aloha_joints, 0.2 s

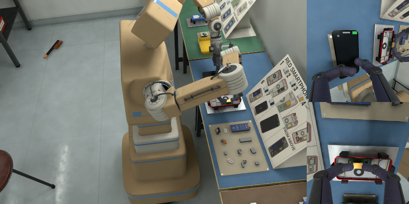R joints 115 4 -111 95 -68 20 1, 386 -88 40, -1 0 -100, -100 1 1, 17, tips 0 -17 130, 0 16 131. L joints 113 36 -109 116 -48 15 -95, 371 106 72, 0 -47 -88, 0 -88 47, 0, tips 0 0 147, 0 -11 109. Torso joints 374. Base. Camera 24 -1007 1201, -1 64 -77, 99 -9 -9
[1.977, 0.623, -1.898, 2.019, -0.843, 0.259, -1.652, 0.00, 0.000, 0.000, 0.147, 0.000, -0.011, 0.109, 2.010, 0.070, -1.945, 1.657, -1.189, 0.342, 0.023, 0.13, 0.000, -0.017, 0.130, 0.000, 0.016, 0.131, 0.374, 0.000, 0.000, 0.000]

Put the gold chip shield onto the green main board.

[1.976, 0.624, -1.898, 2.020, -0.842, 0.259, -1.653, 0.00, 0.000, 0.000, 0.146, 0.000, -0.012, 0.109, 2.010, 0.073, -1.945, 1.661, -1.187, 0.338, 0.023, 0.02, 0.000, -0.011, 0.127, 0.000, 0.008, 0.126, 0.374, 0.000, 0.000, 0.000]
